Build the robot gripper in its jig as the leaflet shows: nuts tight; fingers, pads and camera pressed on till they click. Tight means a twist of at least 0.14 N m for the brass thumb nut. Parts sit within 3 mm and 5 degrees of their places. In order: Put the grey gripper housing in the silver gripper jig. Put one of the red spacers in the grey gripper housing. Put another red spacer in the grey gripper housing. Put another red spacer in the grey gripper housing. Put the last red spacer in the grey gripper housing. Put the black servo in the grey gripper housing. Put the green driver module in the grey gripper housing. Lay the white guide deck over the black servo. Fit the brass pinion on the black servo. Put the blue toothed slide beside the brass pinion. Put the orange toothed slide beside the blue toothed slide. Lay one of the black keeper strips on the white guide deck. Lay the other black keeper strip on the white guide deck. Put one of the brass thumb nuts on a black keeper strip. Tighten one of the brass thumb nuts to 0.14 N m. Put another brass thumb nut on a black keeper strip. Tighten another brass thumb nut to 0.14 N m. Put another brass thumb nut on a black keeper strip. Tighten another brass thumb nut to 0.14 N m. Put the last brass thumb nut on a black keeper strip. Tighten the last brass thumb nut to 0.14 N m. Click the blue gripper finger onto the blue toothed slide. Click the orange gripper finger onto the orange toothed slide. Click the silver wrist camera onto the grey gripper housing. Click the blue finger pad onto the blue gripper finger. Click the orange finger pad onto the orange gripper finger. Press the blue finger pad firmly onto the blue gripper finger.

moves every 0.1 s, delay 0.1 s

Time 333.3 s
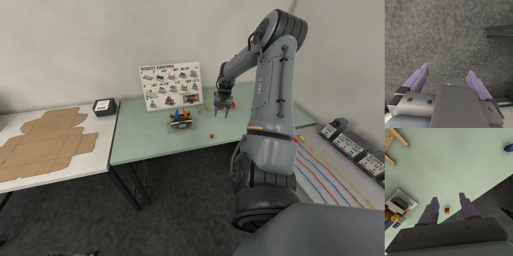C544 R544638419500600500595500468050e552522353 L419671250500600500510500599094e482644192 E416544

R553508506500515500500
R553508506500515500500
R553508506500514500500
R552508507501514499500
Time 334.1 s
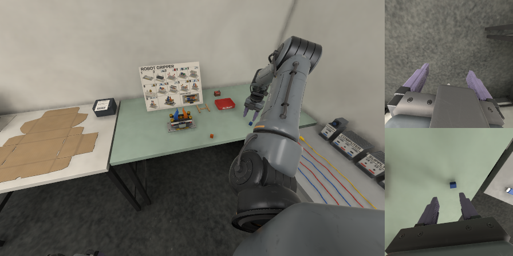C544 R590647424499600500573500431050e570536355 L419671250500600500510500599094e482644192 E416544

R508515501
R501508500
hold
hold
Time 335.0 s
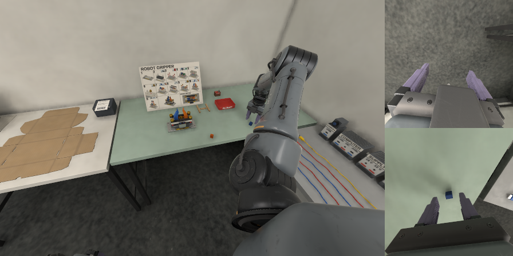C544 R594653425500600500570500429050e572543358 L419671250500600500510500599094e482644192 E416544

R500515499
R500509500
hold
hold
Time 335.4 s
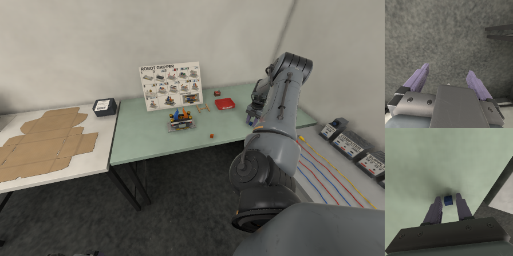C544 R594660424500600500570500429034e572547359 L419671250500600500510500599094e482643192 E416544

hold
hold
R500500500501500500466
hold
hold
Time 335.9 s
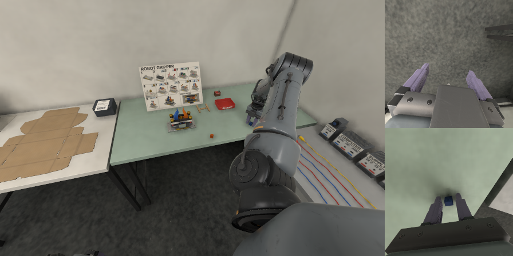C544 R594660424500600501570500429034e572547359 L419671250500600500510500599094e482644192 E416544

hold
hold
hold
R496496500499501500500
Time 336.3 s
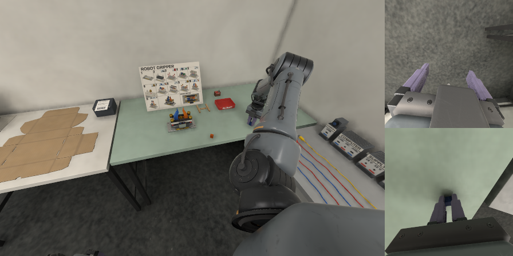C544 R594660425500600501570500429017e573547359 L419671250500600500510500599094e482644192 E416544

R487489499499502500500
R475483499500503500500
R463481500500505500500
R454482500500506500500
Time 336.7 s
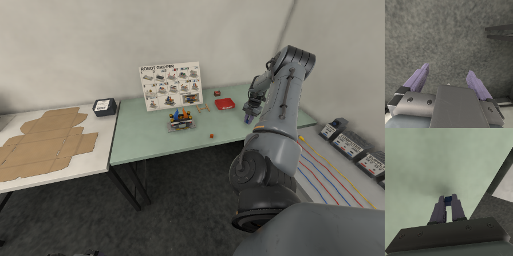C544 R585654424500600500567500426017e571542358 L419671250500600500510500599094e482643192 E416544

R451483499500506500500
R450483499499507501500
R450483499499507501500
R450484499500506500500
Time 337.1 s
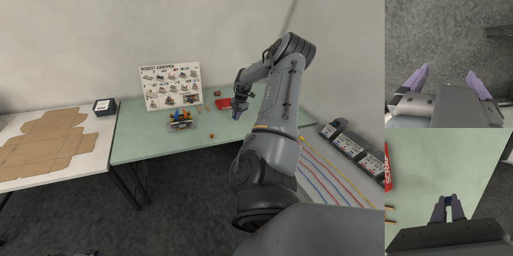C544 R564646424500600500559500420017e565534357 L419671250500600500510500599094e482643192 E416544

R450484499500506500500
R450483499500507500500
R450483499500507500500
R450483499499506500500
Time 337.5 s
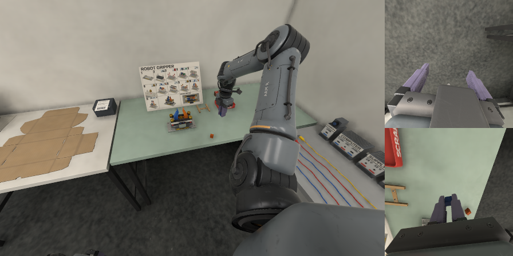C544 R541639423500600501551500414017e559531356 L419671250500600500510500599094e482644192 E416544

R450484499499506501500
R451484499500507500500
R451483499500507500500
R450483500500506500500
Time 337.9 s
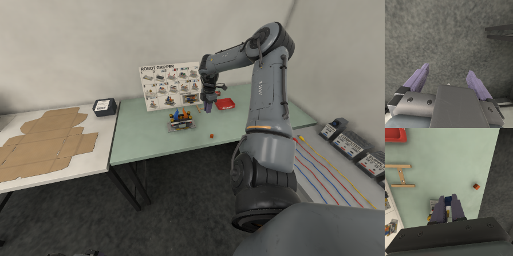C544 R519631423500600500542500409017e551530358 L419671250500600500510500599094e482643192 E416544

R450484499500506500500
R450484499500507500500e468500502
R450483499500507501500e464499501
R452487499500506500500
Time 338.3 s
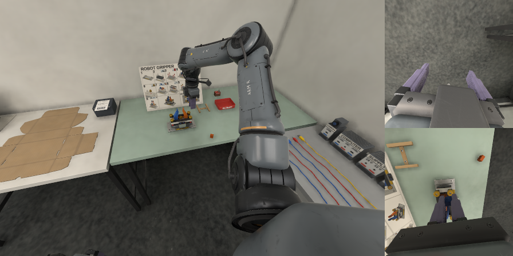C544 R496624422500600500532500405017e538530360 L419671250500600500510500599094e482643192 E416544

R454494500500506500500
R464502500500505501500
R478508499500503501500
R490509500
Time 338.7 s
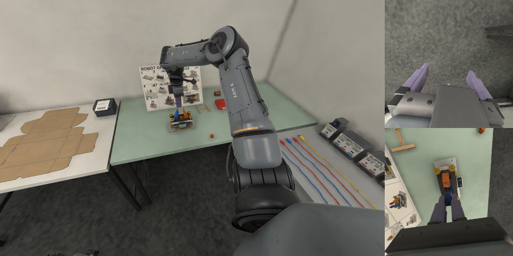C544 R478622422500600500524500403017e524532360 L419671250500600500510500599094e482643192 E416544

R497505500
hold
hold
hold
hold
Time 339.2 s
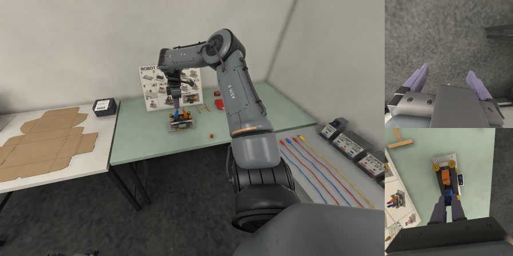C544 R476623424500600500524500403017e521533363 L418670252500600500510500599094e481643194 E416544

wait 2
R500501501
R501503501500498500500
R501503501
hold
R500501500
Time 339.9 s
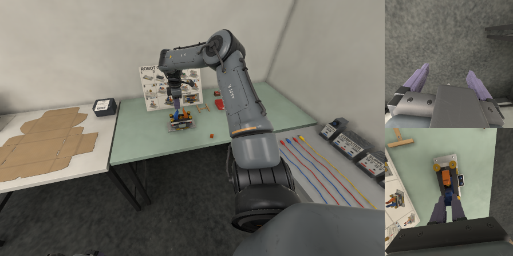C544 R476624424500600500525500403017e521533363 L418670252500600500510500599094e482643194 E416544

R500503500
R500505500
R500505500
R500504500
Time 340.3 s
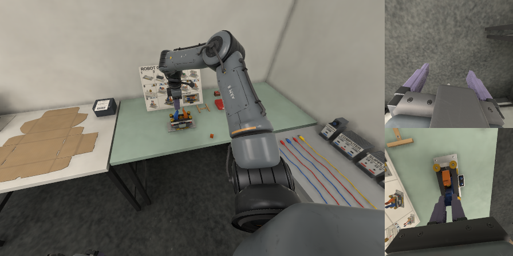C544 R476625424500600500525500403018e521534363 L418670252500600500510500599094e482643194 E416544

R500504500
R500505500
R500505500
R500504500
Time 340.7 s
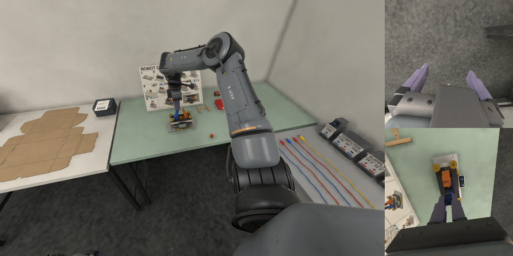C544 R476627424500600500525500403018e521535364 L418670252500600500510500599094e482643194 E416544

R500504500
R500504500
hold
hold
